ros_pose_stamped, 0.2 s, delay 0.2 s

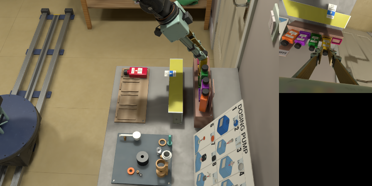R 1189 -29 209, 54 4 -84, -7 100 0, 24. Camera 1080 -990 1204, -10 60 -80, 99 8 -6
pose: {position: {x: 1.1890, y: -0.0288, z: 0.2087}, orientation: {x: -0.035, y: 0.959, z: 0.011, w: 0.282}}
gripper: {position: 0.0244}

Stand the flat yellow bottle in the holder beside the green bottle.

pose: {position: {x: 1.1894, y: -0.0288, z: 0.1932}, orientation: {x: -0.035, y: 0.958, z: 0.011, w: 0.283}}
gripper: {position: 0.0199}
